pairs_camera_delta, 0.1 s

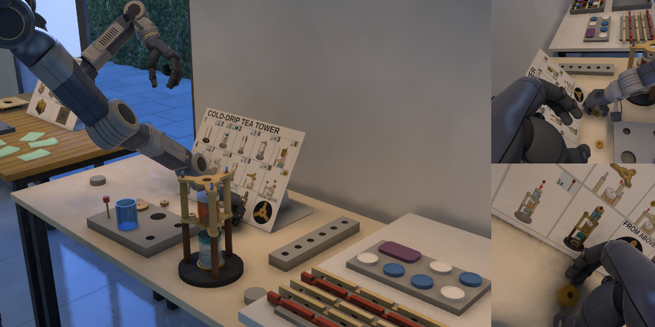R -57 173 1712, 2 94 35, 80 -22 55, 45, tips 15 17 124, 24 77 126, 7 77 126, -10 40 66, -21 39 60. L -240 -232 1724, -10 99 -7, -96 -8 26, 32, tips 15 -24 124, 24 -70 125, 6 -70 125, -10 -40 66, -21 -39 60. Base. Camera 772, -2 -94 -35

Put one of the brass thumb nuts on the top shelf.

R: position x=-1 y=+0 z=-1 grip=-1 thumb thumb_x=+0 thumb_y=+0 thumb_z=+0 ring ring_x=+0 ring_y=+0 ring_z=+0 little little_x=+0 little_y=+0 little_z=+0 | L: position x=+0 y=+0 z=+0 grip=+1 index index_x=+0 index_y=-1 index_z=+0 middle middle_x=+0 middle_y=+1 middle_z=+0 ring ring_x=+0 ring_y=+0 ring_z=-1 little little_x=+0 little_y=+0 little_z=+0 | base forward=+0 left=+0 turn_left=+0.0
